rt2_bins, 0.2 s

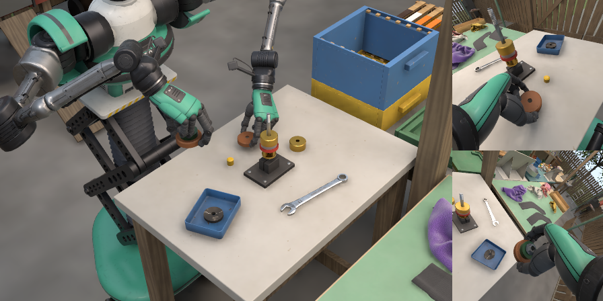R 518 -188 1116, -1 0 -100, 90 43 0, 50, tips 15 13 125, 24 78 125, 6 78 126, -10 43 56, -22 42 51. L 380 126 851, -18 -39 -90, -91 42 0, 33, tips 15 -13 124, 15 -78 125, 7 -44 68, -10 -40 60, -21 -39 55. Base. Camera 1348 -825 1941, -57 51 -64, 70 71 -6

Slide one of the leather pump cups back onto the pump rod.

0 128 128 128 128 128 128 162 128 128 128 128 128 128 128 128 128 128 128 128 128 128 128 132 127 156 128 128 132 206 128 128 128 128 128 128 128 128 127 128 128 127 128 128 127 128 128 128
